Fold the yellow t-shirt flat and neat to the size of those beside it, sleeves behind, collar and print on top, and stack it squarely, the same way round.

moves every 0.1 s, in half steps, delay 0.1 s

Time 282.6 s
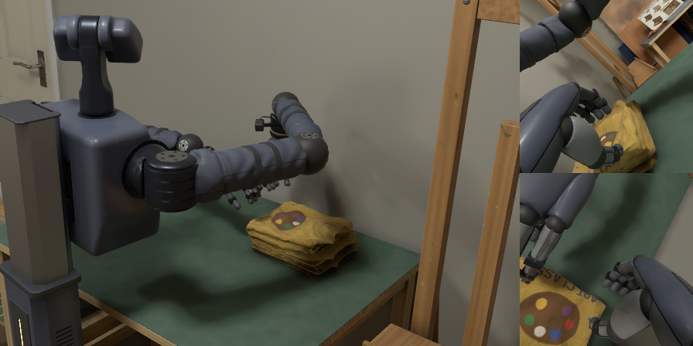C522 R522676673535589471432546558048t515515624i521578625m504578625r487578622l472580609e534626597 L498678645552582474441556559047t515484624i521422625m504422626r488422621l472420609e392651712

R521494486503502503500 L508494465515500494500
R522494484503502503500 L508494465515500494500
R525494483503500503500 L509494465516498495500
R525494483504500506500e514494477 L514496465517498493500
R525494483504502506500e512494477 L516496463517498493500
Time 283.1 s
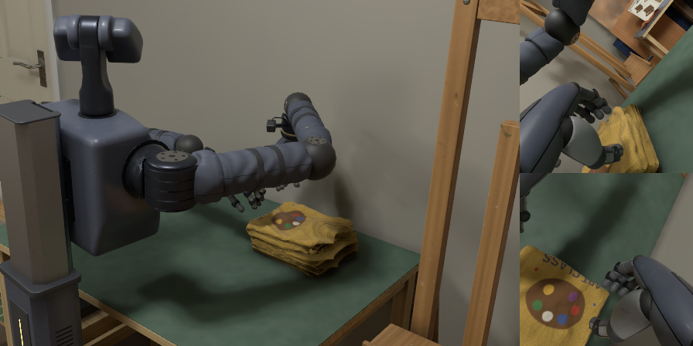C522 R528674669532591474431541560048t515515624i521578625m504578625r487578622l472580609e538626591 L501676636556582486443550566047t515484624i521422625m504422626r488422621l472420609e400658708

R527494483505502504500 L517498461517498493500
R525496481503500503500 L518498464517498493500
R526496479503500503500 L520498465519498494500
R526498479504500506500 L524498466519498494500
R526498479504502506500 L526500466519498494500
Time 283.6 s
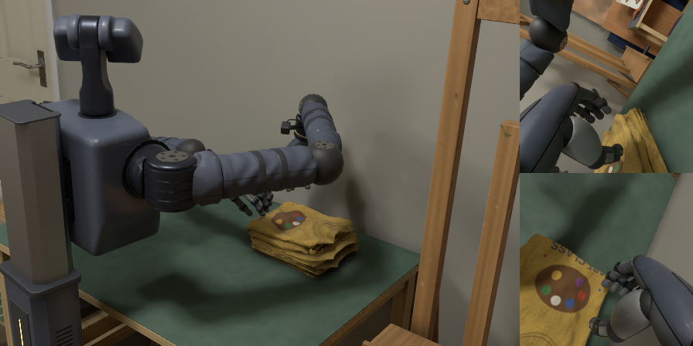C522 R536673663527594477430535562048t515515624i521578625m504578625r487578622l472580609e541627584 L507676625561579503445540573047t515484624i521422625m504422626r488422621l472420609e413664701

R526500479503502503500 L527502469516496495500
R526500479503500503500 L527502469515494494500
R527500477503500503500 L529504470515496494500
R527498477503502503500 L530506468515496494500
R526500479503502503500 L532508468515496492500
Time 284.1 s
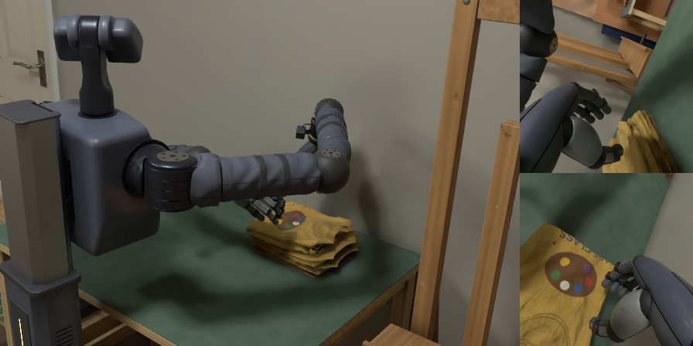C522 R542673658524595480429531564048t515515624i521578625m504578625r487578622l472580609e543628576 L515676618564575515444533576047t515484624i521422625m504422626r488422621l472420609e426667691

R524500478503502503500 L531510470515496492500
R524500478503502503500 L531510470515494494500
R523500480503500503500 L529512470515494494500
R523500480503500503500 L529512470515496494500e535500463
R523500480503502503500 L528514471514496496500e533498465
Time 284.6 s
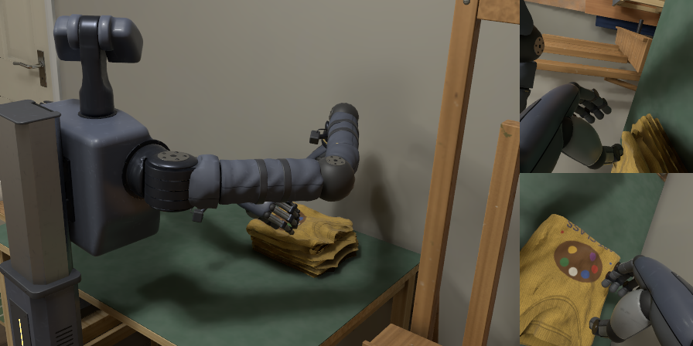C522 R549673652520596483429527565048t515515624i521578625m504578625r487578622l472580609e545630570 L523679610568568529442525577047t515484624i521422625m504422626r488422621l472420609e436668681

R523502482 L528514471512496496500e529500463
R520502484501500503500 L528514471512498496500
R518500483501500503500 L527512475510498495500
R518502483503502503500 L525514477510496495500
R518502485 L524514478510496495500
